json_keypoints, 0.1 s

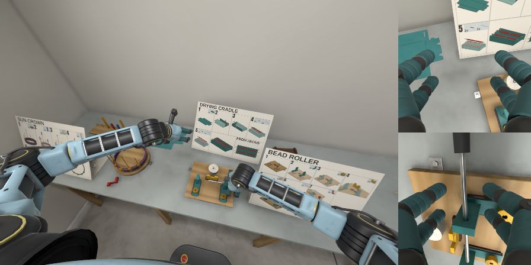R 448 -80 68, 26 4 -97, -97 0 -26, 40, tips 19 -28 131, 19 28 131, -19 34 131, -19 -34 130. L 556 192 276, 70 -18 -69, -25 -97 0, 69, tips 19 42 131, 19 -42 131, -19 -42 131, -19 42 131. Base. Camera 132 18 761, 66 14 -74, 21 -98 0
{"right": {"points": [417.2, -84.8, 183.9, 477.1, -80.2, 75.7, 418.7, -80.4, 60.3], "thumb": [18.6, -28.2, 130.9], "index": [18.6, 28.3, 130.9], "middle": [-18.6, 34.0, 131.0], "ring": [-18.6, -33.6, 130.5]}, "left": {"points": [471.8, 213.1, 359.4, 544.5, 148.9, 275.9, 566.6, 234.7, 276.2], "thumb": [18.7, 42.5, 131.4], "index": [18.6, -42.3, 131.3], "middle": [-18.6, -42.4, 131.2], "ring": [-18.6, 42.3, 131.2]}, "base": [0.0, 0.0, 0.000]}

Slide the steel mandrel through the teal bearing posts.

{"right": {"points": [420.3, -128.2, 180.9, 479.7, -115.4, 73.1, 421.6, -115.0, 57.9], "thumb": [18.6, -28.7, 130.5], "index": [18.6, 28.5, 130.8], "middle": [-18.6, 33.7, 131.1], "ring": [-18.6, -33.1, 130.4]}, "left": {"points": [471.8, 212.5, 359.5, 544.5, 148.7, 275.9, 566.4, 234.1, 276.4], "thumb": [18.7, 42.7, 131.4], "index": [18.6, -42.0, 131.3], "middle": [-18.6, -42.2, 131.1], "ring": [-18.6, 42.3, 131.4]}}
